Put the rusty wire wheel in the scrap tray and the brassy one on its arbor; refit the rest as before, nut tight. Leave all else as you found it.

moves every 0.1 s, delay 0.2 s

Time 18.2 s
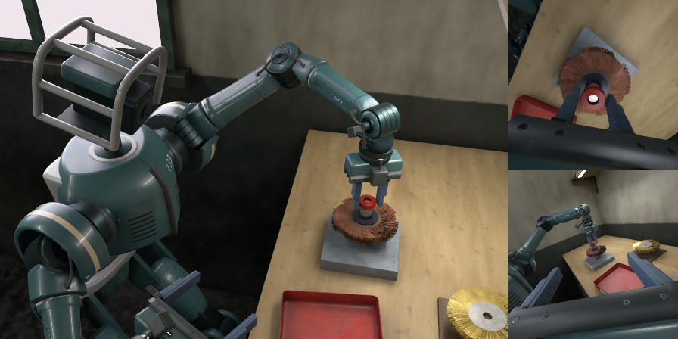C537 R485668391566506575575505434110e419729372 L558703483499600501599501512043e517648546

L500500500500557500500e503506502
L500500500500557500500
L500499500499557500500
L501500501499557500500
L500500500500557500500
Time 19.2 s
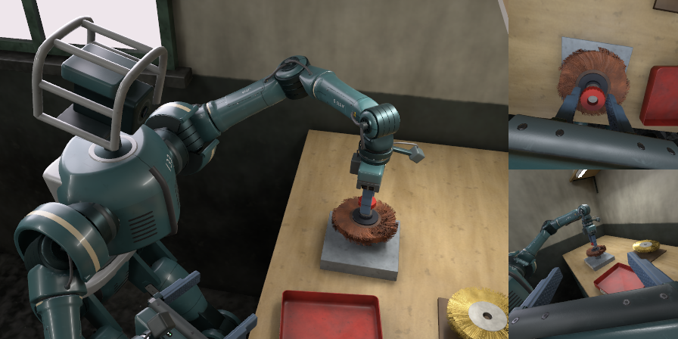C537 R485668391566506575575505434110e419729372 L558703483499600501458501409043e522657548

L500500500500557500500
L500499499499557500500e502504501
L500500500499557500500
L500500500499557500500
L500501500500557500500
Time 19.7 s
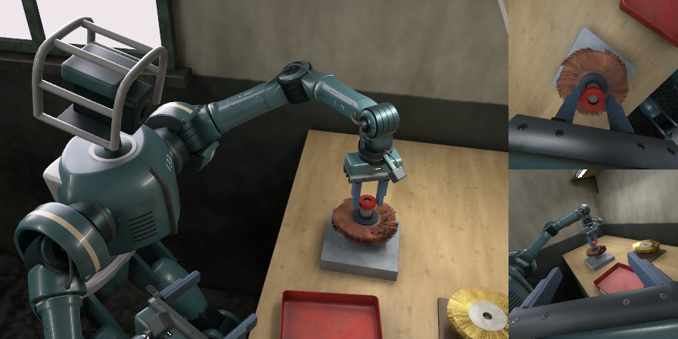C537 R485668391566506575575505434110e419729372 L558703483500600500400500496043e524661549

L500500500500557500500
L500500500500557500500e501503499
L500500500499557500500
L500500500499558500500
L500500501500558500500
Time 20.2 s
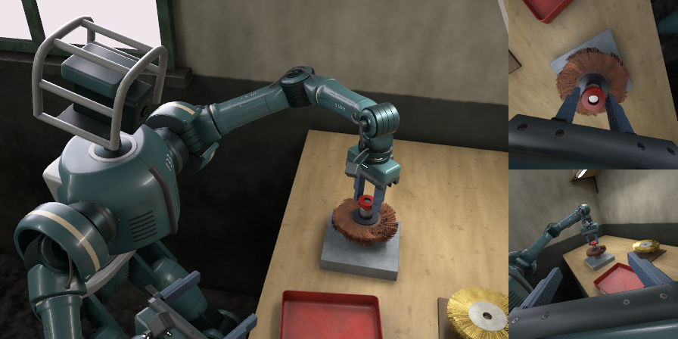C537 R485668391566506575575505434110e419729372 L558703483499600500450499587043e525664549

L500500500500557500500
L500500499500557500500e500501499
L500500500500548500500
L500500500500525500500
L500501500500507500500
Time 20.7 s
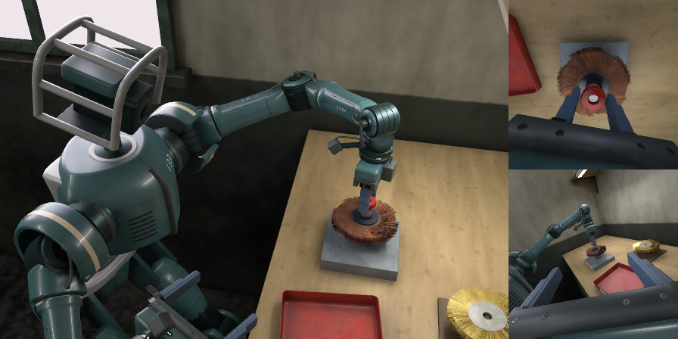C537 R485668391566506575575505434110e419729372 L558703483499600500555500583043e526667548

L500500500
hold
L500500500500500500460
L500500500500500500460
L500500500500500500461
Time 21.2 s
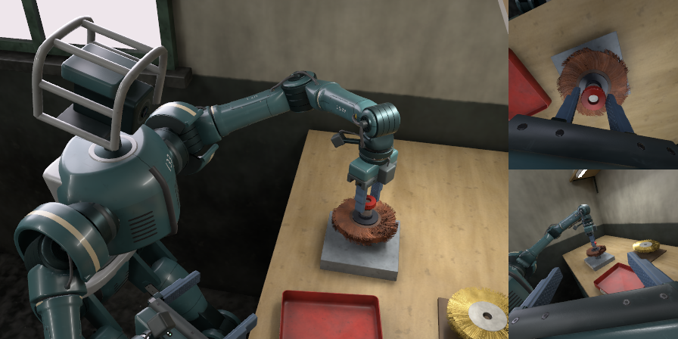C537 R485668391566506575575505434110e419729372 L558703483499600501572501569043e526667548

hold
L500500500500491500500
L500500500500468500500
L500500500501450500500
L500500500501444500500
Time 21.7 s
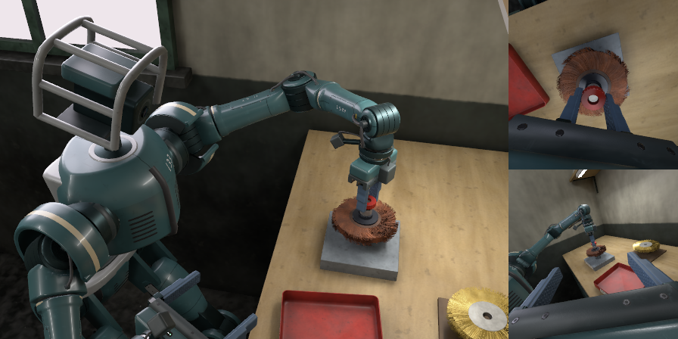C537 R485668391566506575575505434110e419729372 L558703483499600500563500577036e526667548

L500500500501443500500e498493500
L500500500501443500500
L500500500501443500500
L500500500501443500500
L500500500502442500500
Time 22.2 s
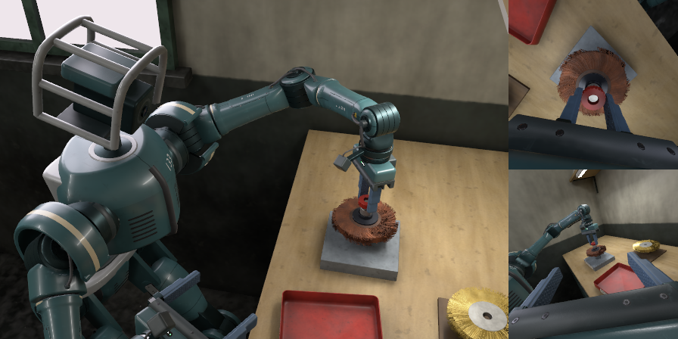C537 R485668391566506575575505434110e419729372 L558703483499600500463500593036e525665549

L500500500501442501500e497492498
L500500500501443501500
L500500500501443501500
L500500499501443500500
L500500499501443500500e496492499
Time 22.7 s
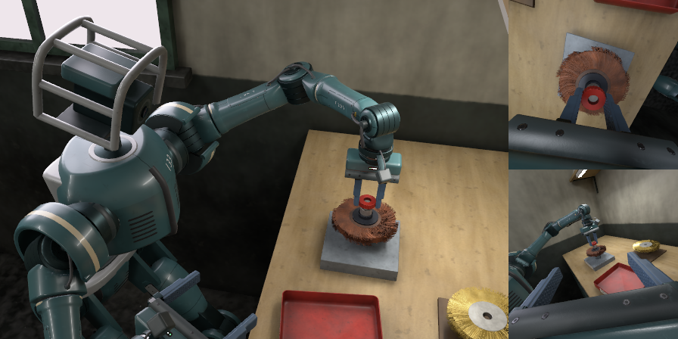C537 R485668391566506575575505434110e419729372 L558703483499600501400499509036e524662548

L500500499501443500500
L500500499501443500500
L500500499501443500500
L500500500501442500500
L500500500501442500500e495491500
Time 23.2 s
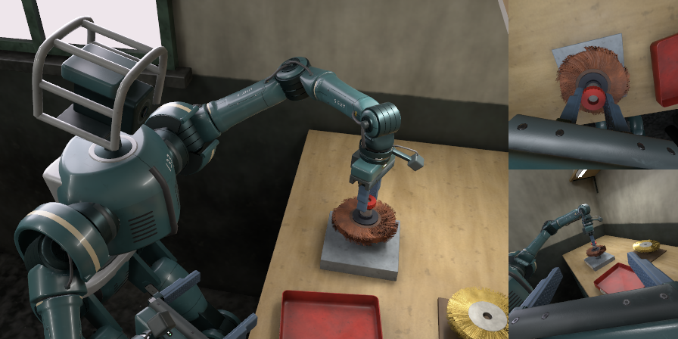C537 R485668391566506575575505434110e419729372 L558702483498600501446500416035e522658548

L500500499501443500500
L500500499502443500500
L500500499502443500500
L500500499502443500500
L500500499501443500500e494489496
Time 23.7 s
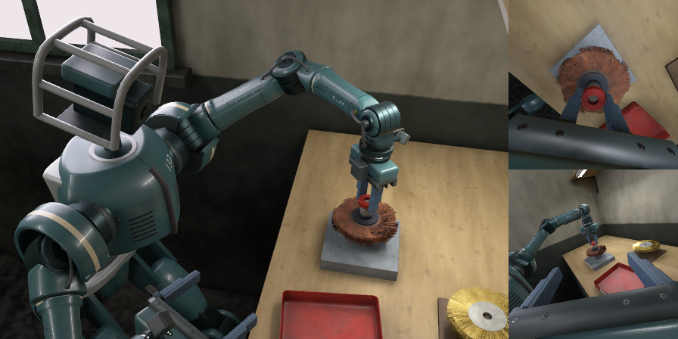C537 R485668391566506575575505434110e419729372 L558702483498600500551501414035e520654548

L500501499501443501500
L500501499501443501500
L500501499501452501500
L500501499501474501500
hold
